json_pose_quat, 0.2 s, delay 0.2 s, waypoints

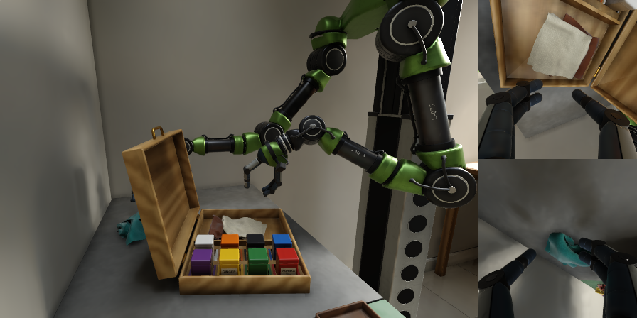R 789 -32 63, 28 49 -83, -95 24 -17, 65, tips 0 -42 146, 12 40 147, -12 40 147. L 410 91 143, 37 -19 -91, 93 9 36, 45, tips 0 32 146, 12 -30 147, -12 -31 147. Base. Camera 529 827 399, -8 -97 -22, -100 9 0
{"right": {"position": [0.789, -0.032, 0.063], "rotation": [0.275, -0.605, 0.739, 0.108], "gripper": 0.065, "thumb": [0.000, -0.042, 0.146], "index": [0.012, 0.040, 0.147], "middle": [-0.012, 0.040, 0.147]}, "left": {"position": [0.410, 0.091, 0.143], "rotation": [0.205, 0.673, 0.708, 0.062], "gripper": 0.045, "thumb": [0.000, 0.032, 0.146], "index": [0.012, -0.030, 0.147], "middle": [-0.012, -0.031, 0.147]}, "base": [0.000, 0.000, 0.000]}

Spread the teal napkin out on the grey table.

{"right": {"position": [0.791, -0.027, 0.059], "rotation": [0.276, -0.605, 0.739, 0.108], "gripper": 0.066, "thumb": [0.000, -0.041, 0.146], "index": [0.012, 0.041, 0.147], "middle": [-0.012, 0.041, 0.147]}, "left": {"position": [0.409, 0.091, 0.143], "rotation": [0.205, 0.670, 0.710, 0.065]}}
